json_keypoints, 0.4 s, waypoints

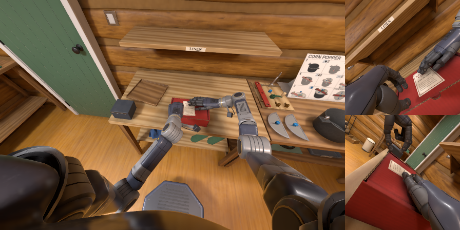R 616 -112 24, 7 36 -93, 12 92 37, 30, tips 56 104 74, 27 143 97, 4 154 101, -18 144 98, -40 123 85. L 526 29 109, 52 0 -85, -85 -1 -52, 19, tips 15 -29 125, 24 -64 126, 7 -64 125, -10 -40 66, -21 -39 60. Base. Head 8 53. Camera 104 11 636, 59 8 -80, 14 -99 0
{"right": {"points": [607.5, -155.8, 135.9, 612.6, -135.1, 15.2, 618.4, -89.2, 33.6], "thumb": [55.7, 103.7, 74.3], "index": [26.5, 143.2, 96.8], "middle": [4.4, 153.7, 101.4], "ring": [-18.5, 143.9, 97.6], "little": [-39.6, 123.4, 84.7]}, "left": {"points": [463.8, 28.6, 211.1, 509.4, 29.1, 98.4, 543.1, 29.3, 118.9], "thumb": [14.8, -29.4, 124.9], "index": [24.0, -64.0, 125.6], "middle": [6.6, -63.6, 125.0], "ring": [-10.2, -40.0, 65.9], "little": [-21.1, -39.2, 59.8]}, "base": [0.0, 0.0, 0.000], "head": [0.139, 0.926]}

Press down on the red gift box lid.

{"right": {"points": [589.3, -152.5, 136.8, 592.9, -128.7, 18.1, 597.2, -98.2, 28.9], "thumb": [55.8, 103.7, 74.2], "index": [26.6, 140.2, 100.1], "middle": [2.5, 143.1, 112.1], "ring": [-17.4, 136.3, 105.2], "little": [-39.6, 123.4, 84.8]}, "left": {"points": [480.9, 53.2, 192.8, 530.9, 53.8, 81.9, 563.7, 53.9, 103.8], "thumb": [14.6, -29.6, 124.8], "index": [23.9, -64.3, 125.6], "middle": [6.6, -63.1, 125.1], "ring": [-10.3, -39.9, 65.8], "little": [-20.7, -39.2, 60.0]}, "head": [0.137, 0.926]}
